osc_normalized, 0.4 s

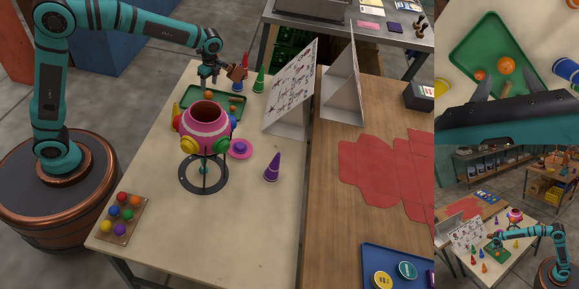R 799 -11 85, 0 1 -100, 87 50 0, 65. Base. Camera 440 -1004 928, 25 59 -77, 94 -33 6

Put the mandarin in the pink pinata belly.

[-0.004, -0.002, -0.083, 0.000, 0.000, 0.000, -0.17, 0.000, 0.000, 0.000]
